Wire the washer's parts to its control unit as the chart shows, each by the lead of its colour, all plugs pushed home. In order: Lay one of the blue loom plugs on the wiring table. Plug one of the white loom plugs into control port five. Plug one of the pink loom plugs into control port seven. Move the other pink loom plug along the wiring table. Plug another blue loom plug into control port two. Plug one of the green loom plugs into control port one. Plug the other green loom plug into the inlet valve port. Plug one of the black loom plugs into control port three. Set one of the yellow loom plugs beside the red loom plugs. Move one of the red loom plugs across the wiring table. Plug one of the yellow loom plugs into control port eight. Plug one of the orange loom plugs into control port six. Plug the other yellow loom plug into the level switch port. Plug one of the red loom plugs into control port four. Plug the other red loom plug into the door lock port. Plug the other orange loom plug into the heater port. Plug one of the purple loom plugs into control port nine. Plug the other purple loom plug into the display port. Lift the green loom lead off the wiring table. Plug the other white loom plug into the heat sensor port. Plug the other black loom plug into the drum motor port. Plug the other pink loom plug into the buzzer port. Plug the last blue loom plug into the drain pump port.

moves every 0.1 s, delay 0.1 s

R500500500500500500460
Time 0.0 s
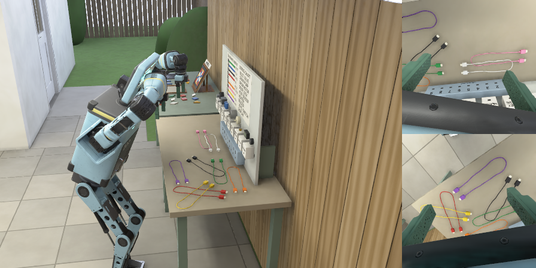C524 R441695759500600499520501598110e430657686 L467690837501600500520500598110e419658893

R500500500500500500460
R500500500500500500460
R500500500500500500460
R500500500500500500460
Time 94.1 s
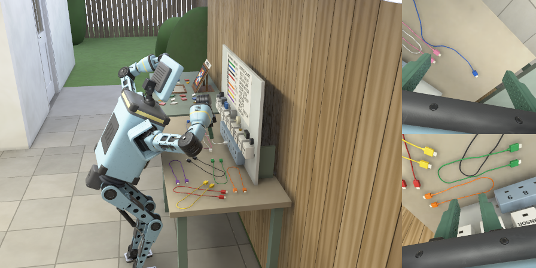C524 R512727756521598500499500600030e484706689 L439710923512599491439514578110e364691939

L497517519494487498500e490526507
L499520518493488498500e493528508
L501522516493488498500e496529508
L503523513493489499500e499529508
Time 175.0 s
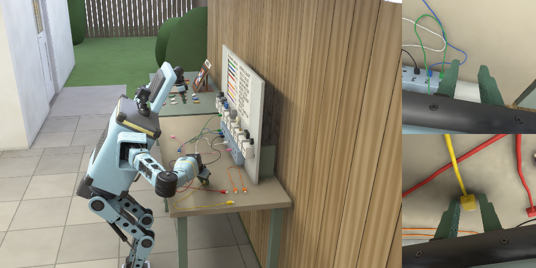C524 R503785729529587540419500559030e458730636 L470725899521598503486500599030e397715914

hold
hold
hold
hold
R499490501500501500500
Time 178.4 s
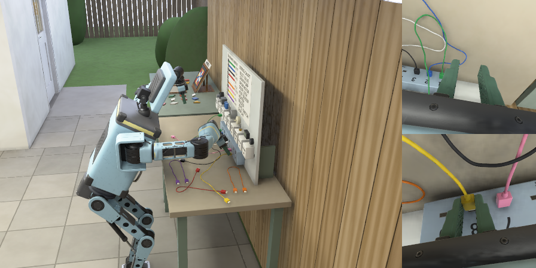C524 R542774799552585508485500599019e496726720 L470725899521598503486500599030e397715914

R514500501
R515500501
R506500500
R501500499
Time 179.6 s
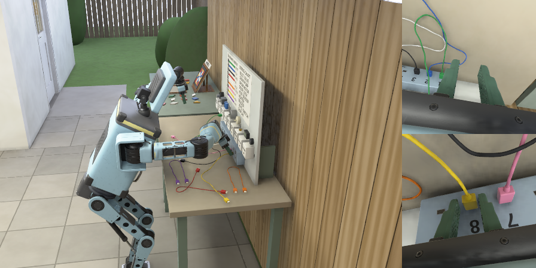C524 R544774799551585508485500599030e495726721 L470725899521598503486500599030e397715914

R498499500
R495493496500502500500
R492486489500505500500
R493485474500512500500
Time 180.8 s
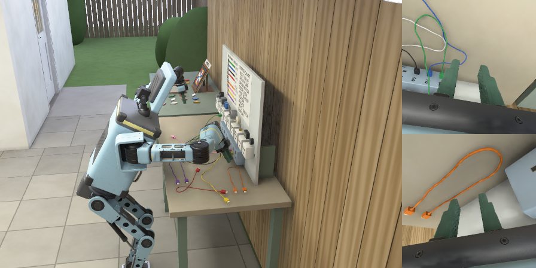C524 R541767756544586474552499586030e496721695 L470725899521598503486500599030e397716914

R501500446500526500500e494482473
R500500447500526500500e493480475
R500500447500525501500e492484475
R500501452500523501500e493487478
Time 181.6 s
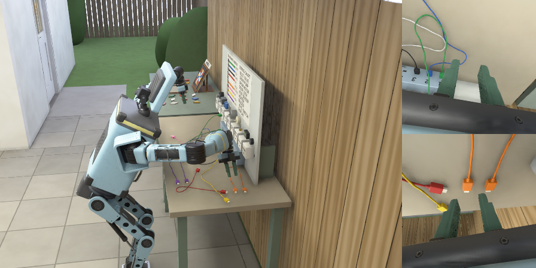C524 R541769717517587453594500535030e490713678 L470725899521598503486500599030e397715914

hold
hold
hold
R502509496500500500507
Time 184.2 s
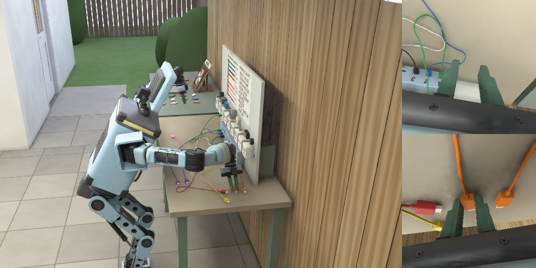C524 R543785709516587453595500532019e489720676 L470725901521598504486500599030e397715917

R502500488 B500513500
R502500487 B500513500
R502500488 B500512500
R501500491 B500509500
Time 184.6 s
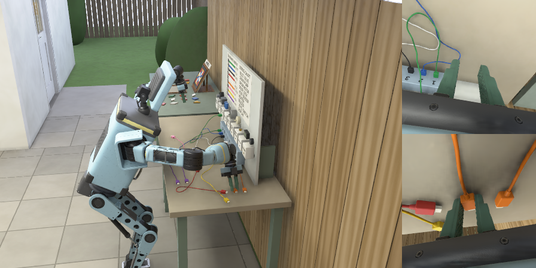C524 R543785709516587453595500532019e487720678 L469725907521598503486500599030e396715922

R501500494 B500506500
R501500496
hold
hold
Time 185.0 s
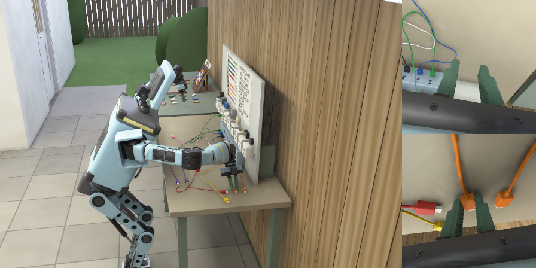C524 R543785710516587453595500532019e486720678 L469725909521598503486500599030e396715924

hold
hold
R499490501500499500500
R497479503500498500500
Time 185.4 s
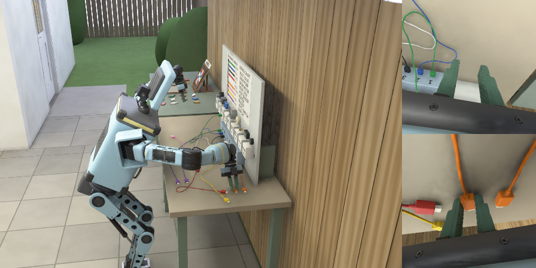C524 R543785709516587453595500532019e486720678 L469725909521598503486500599030e396715924

R497468509500494500500
R497464517500489500500
R496471532500485500500
R495482545500482500500
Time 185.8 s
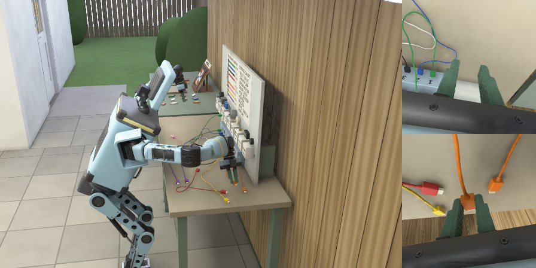C524 R542771715522587456590500544019e486713679 L469725909521598503486500599030e396715924

R495492551500482501500
R495496553500483500500
R493499554500483500500e510495531
R493500554500482500500
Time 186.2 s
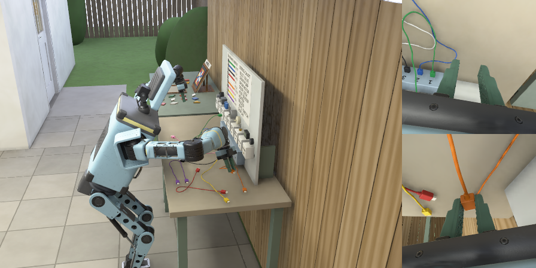C524 R540767737533587462575500566019e490711690 L469725909521598503486500599030e396715924

R494500553501483500500
R493501552501483500500
R493500553500483500500
R493500554500483500500
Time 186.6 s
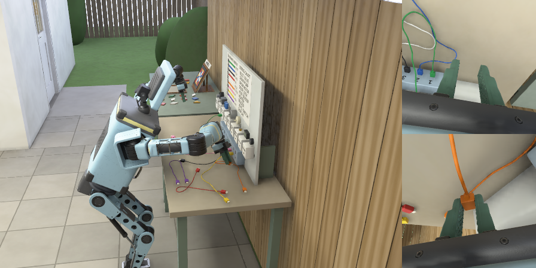C524 R537767760541587472555500583019e493711704 L469725909521598503486500599030e396715924

R493500554500483500500
R493500554501483500500
R493500554501482500500
R493500553500483500500
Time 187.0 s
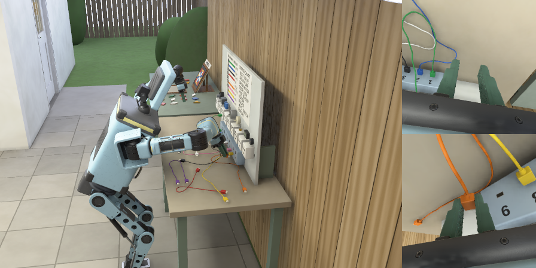C524 R535767784546587484533500595019e494712720 L469725909521598503486500599030e396715924

R492500553500483500500
R492500553501483500500
R492500554501482499500
R493502552500483499500
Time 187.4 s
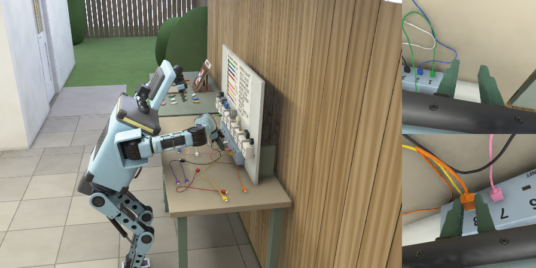C524 R532767807549587496507500600019e492713736 L469725909521598503486500599030e396715924

R497509543500485500500
R502515532501488500500
R509515517501493500500
R512512506
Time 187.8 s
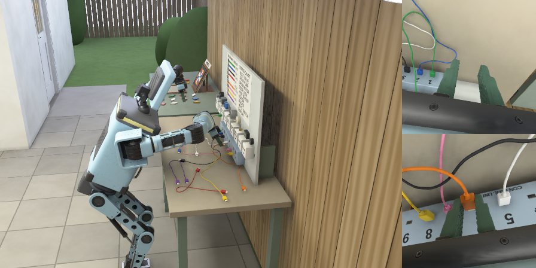C524 R531772824548587507487500599019e489718746 L469725909521598503486500599030e396715924

R508506502
hold
hold
hold
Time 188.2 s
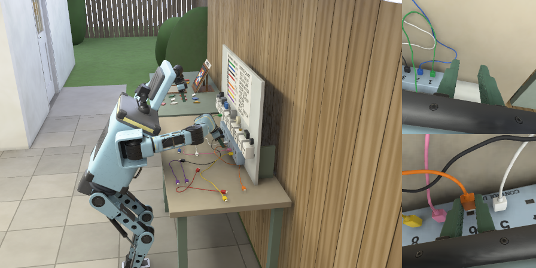C524 R534774825548587507486500599019e489719747 L469725909521598503486500599030e396715924

R503500497
R506500496
R508501497
R508501500
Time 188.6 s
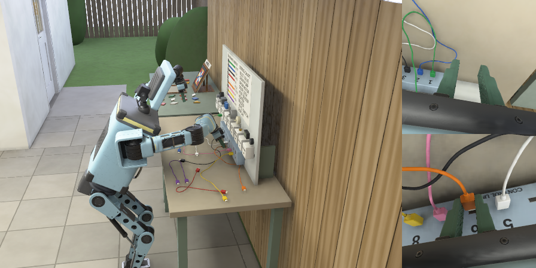C524 R536774824548587507486499599019e489719746 L469725909521598503486500599030e396715924

R508500501
R508499502
R510500502
R512500502
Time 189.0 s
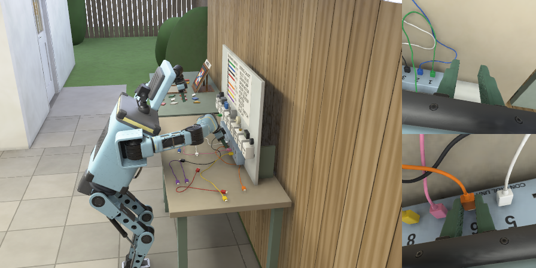C524 R539774825548588507486500599019e489720748 L468725909521598503486500599030e396715924

R514500501
R515500501
R507500500
R502500499
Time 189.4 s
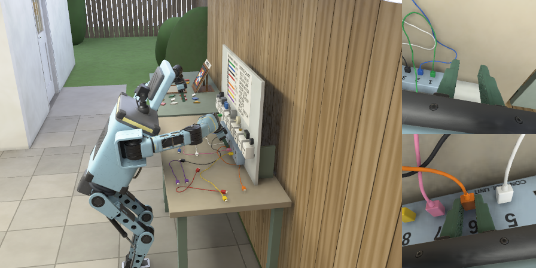C524 R541774825547588507486500599019e488721750 L468725909521598503486500599030e396715924

R501500499
R501500499
hold
hold
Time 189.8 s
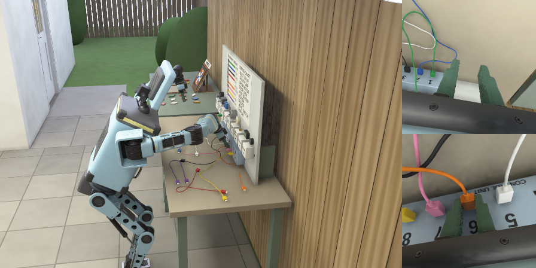C524 R541774825548587508486499599019e488720749 L469725909521598503486500599030e396715924

R501500499500500500511
hold
hold
hold
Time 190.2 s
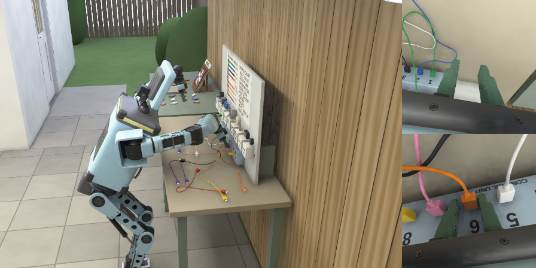C524 R541774825548587508486499599030e489720748 L469725909521598503486500599030e396715924

R499498500
R495492496500501500500
R492486489500503500500
R490486475500507500500
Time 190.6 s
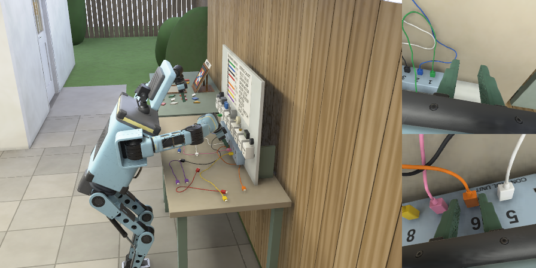C524 R539771823548587507487499599030e489718746 L469725909521598503486500599030e396715924

R491489460500512501500
R494494451501515501500
R495498447501516501500
R496501445501517501500
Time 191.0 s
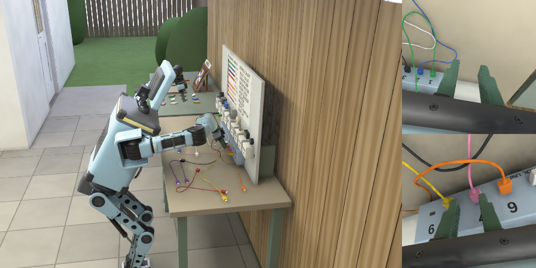C524 R536768803549587498508498600030e493714729 L469725909521598503486500599030e396715924

R496501446500517502500
R496501445500517502500
R496501445501516502500e500494460
R496501446501516501500
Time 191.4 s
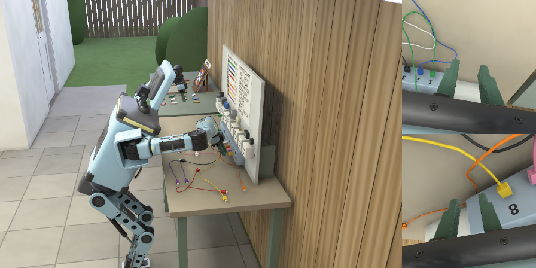C524 R534768780545588488532497595030e494712711 L469725909521598503486500599030e396715924

R496501446500517501500
R495501446500517501500
R495501446500517502500
R496501446501517502500
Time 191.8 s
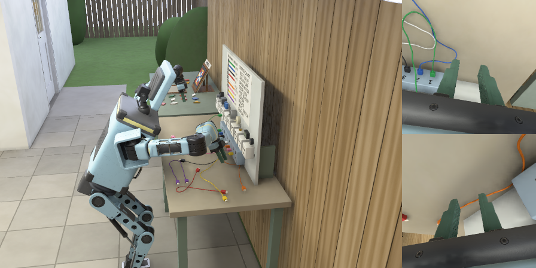C524 R531768756540589478554497584030e491711694 L469725909521598503486500599030e396716924

R496500446501516501500
R495500446500516501500
R495501448500517501500
R495501446500517501500
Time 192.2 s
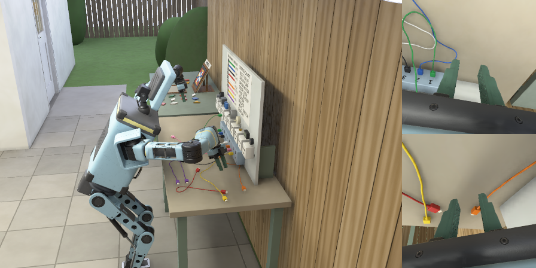C524 R529768733532590470573496568030e485713678 L469725909521598503486500599030e396716924

R495501447501516501500e480501466
R495500447501516501500e479501468
R495500449500516501500e479502471
R495501452500515501500e480503475
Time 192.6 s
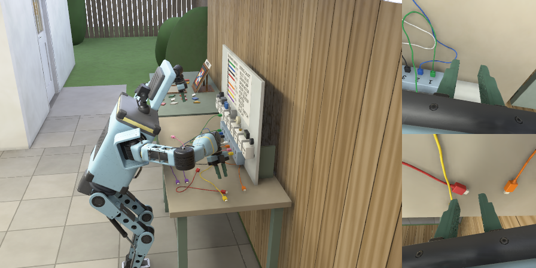C524 R526769710523591464588497548030e476714663 L469725909521598503486500599030e396715924

R496500458500513501500
R497500469500510501500
R498500479500507500500
R499500490500503500500
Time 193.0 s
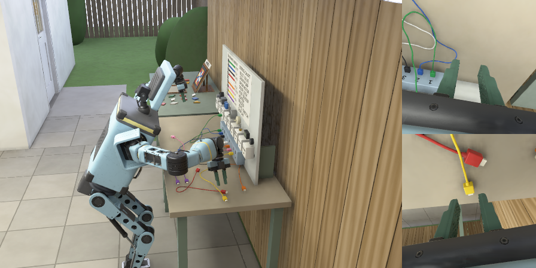C524 R525769696516591462594497534030e469715656 L469725909521598503486500599030e396716924

hold
R500500500
hold
R501502499
R503509496
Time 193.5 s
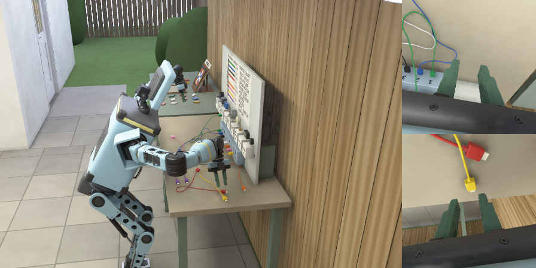C524 R525769695516591462594497533030e469715656 L469725909521598503486500599030e396716924

R505518492500500501500
R507526489500499502500
R508529488
R505525492
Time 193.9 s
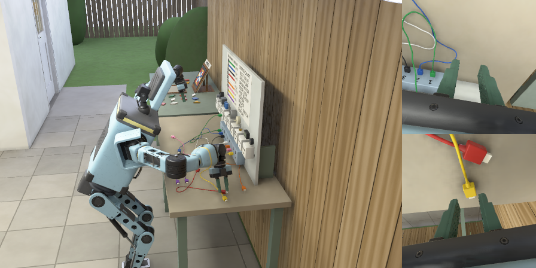C524 R528779691514591462594499534030e469719655 L469725909521598503486500599030e396716924

R502518496500500500500
R500509498
hold
R500500500
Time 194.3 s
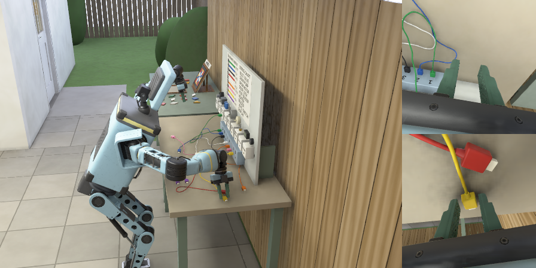C524 R528784690514591462594499534030e469721655 L469725909521598503486500599030e396716924

hold
R500500500500500500470
hold
hold
hold
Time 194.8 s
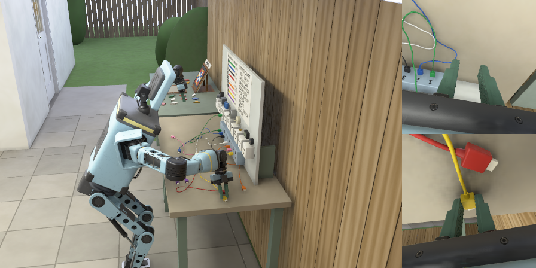C524 R528784690514591462594499534019e469721655 L469725909521598503486500599030e396716924

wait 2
R499489501500499500500
R499477504500497500500
R499467513500493500500e501485502
R500464523499488500500e505482508
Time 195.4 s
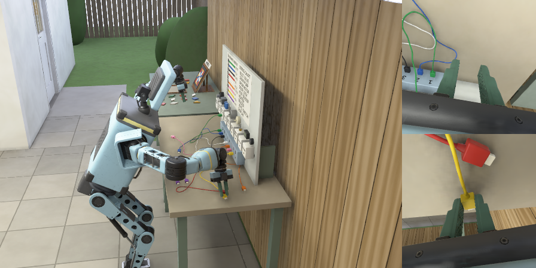C524 R528778691516591462593499537019e468718655 L469725909521598503486500599030e396715924

R501468537499485499500
R501477547499483499500
R502482553499483499500
R501486554499483499500
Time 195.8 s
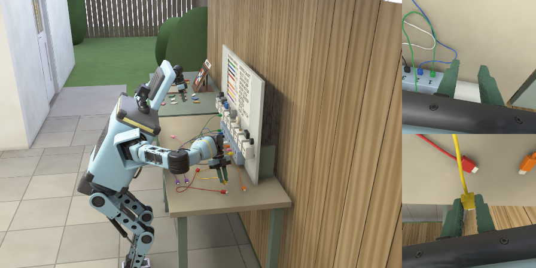C524 R528765708525590466582499558019e475712663 L469725909521598503486500599030e396715924

R501487554500484499500e519487530
R501487554500484499500
R501487555500483499500
R500488554500483499500
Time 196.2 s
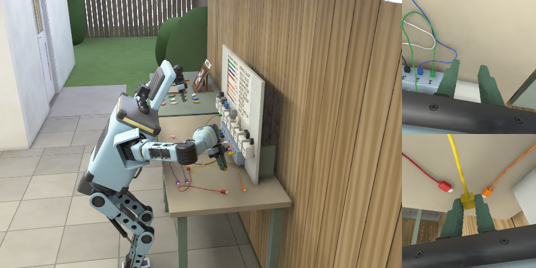C524 R529759731534590472565499576019e483707677 L469725909521598503486500599030e396715924

R501488554499484499500
R501488555499484499500
R500487556500483499500
R500487554500483499500e507489537
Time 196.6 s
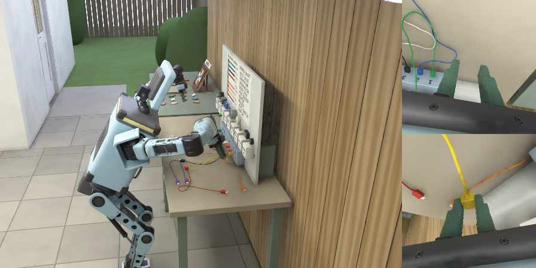C524 R530754755541589481544499590019e489704693 L469725909521598503486500599030e396715924

R500487555500484498500
R501488555500484498500
R500488554500483499500
R500487554500483499500
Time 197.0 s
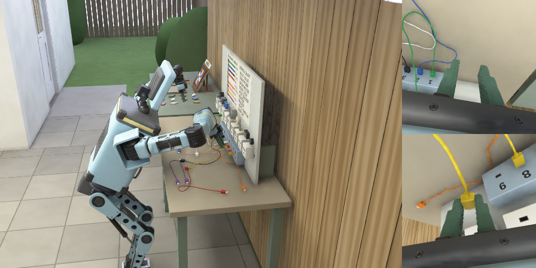C524 R530748779546588491521499598019e491701710 L469725909521598503486500599030e396715924

R500487554500484499500
R501489554500484498500
R504492549500485498500
R507496542500488499500
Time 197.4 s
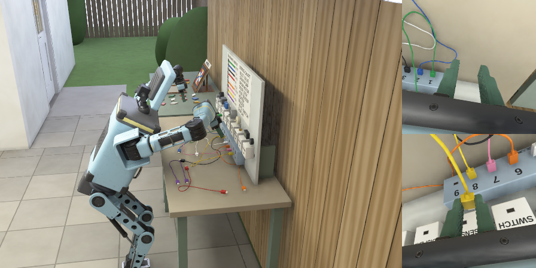C524 R531743803548588502496499600019e491700728 L469725909521598503486500599030e396715924

R511500528500492499500
R512504515500496499500
R508504505
hold
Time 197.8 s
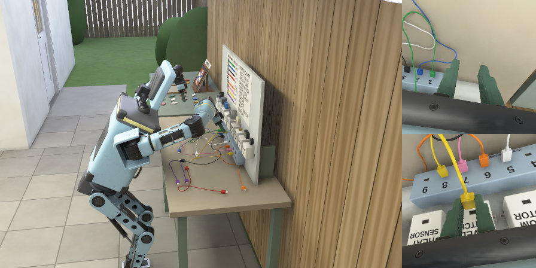C524 R535744813548587507486500599019e490702735 L469725909521598503486500599030e396715924

R500500500
R500500500
hold
R501500499
R503500497
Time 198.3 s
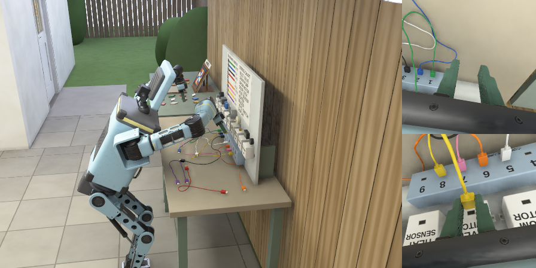C524 R535744813549587507486500599019e490702735 L469725909521598503486500599030e396715924

R506501497
R509501499
R510500502
R509500502
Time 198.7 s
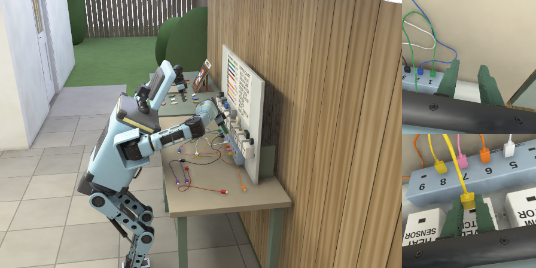C524 R539744813548587507486500599019e490703736 L469725909521598503486500599030e396715924

R510500502
R511500501
R514500501
R516500501
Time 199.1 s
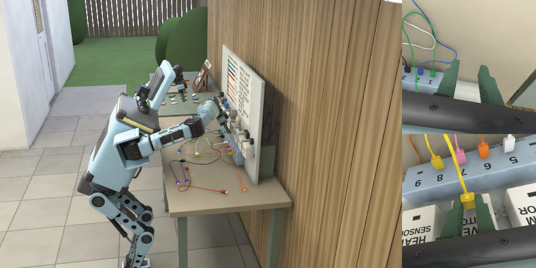C524 R542744814547588507486500599019e489704738 L468725909521598503486500599030e396715924

R513501501
R505501500
R502501499
R501501499
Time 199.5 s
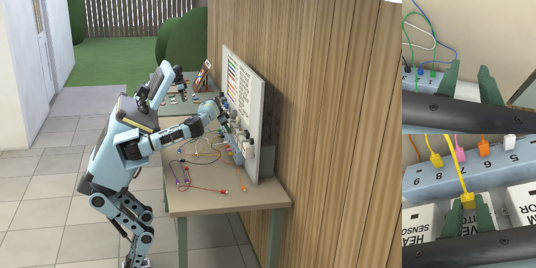C524 R542744814548588507486500599019e489704738 L469725909521598503486500599030e396715924

hold
hold
R502500499500500500511
hold
hold
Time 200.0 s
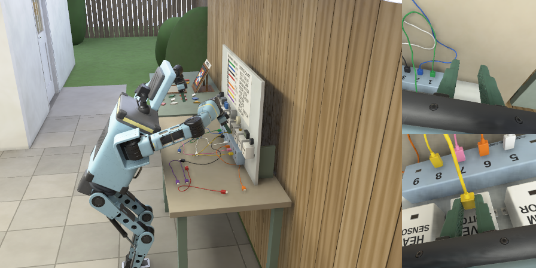C524 R543744813548587507486500599030e489704738 L469725909521598503486500599030e396715924

hold
R497496499
R491489495
R485484485500500501500
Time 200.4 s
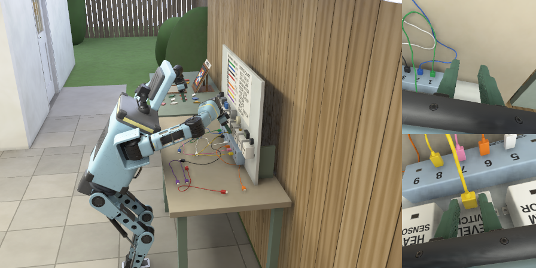C524 R542743813548587507486500599030e489702736 L469725909521598503486500599030e396715924

R479484472500500502500
R476487461499500503500
R475491454499500504500
R475494451499500504500
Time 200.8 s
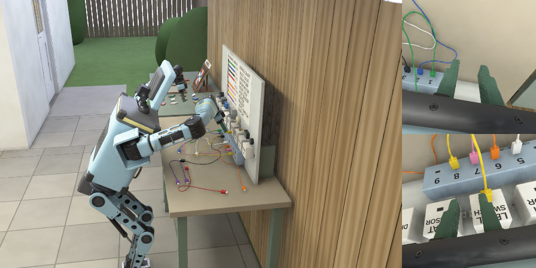C524 R532736800546589507485500599030e491698719 L469725909521598503486500599030e396715924

R476495450499500504500
R475496450499500505500
R475496450499500505500e491497453
R476496450499501504500e488498453
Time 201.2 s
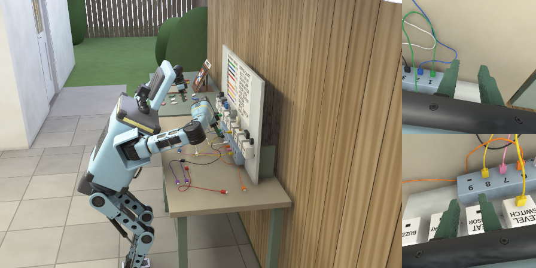C524 R521734779541591506485500599030e488697697 L469725909521598503486500599030e396715924

R476495449499501504500e485500452
R475496450499500505500e483503454
R475496450499500505500e480504455
R475496450499500504500
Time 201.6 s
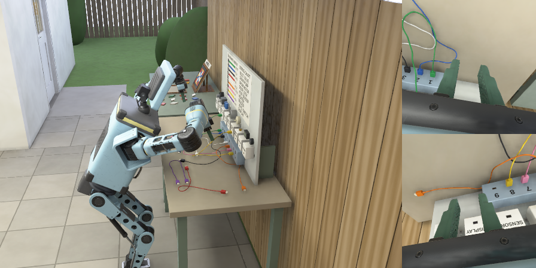C524 R510732757536593505486500599030e480698677 L469725909521598503486500599030e396715924

R475495449499500504500
R476495450499500504500
R476495450499500504500
R476495449499500505500
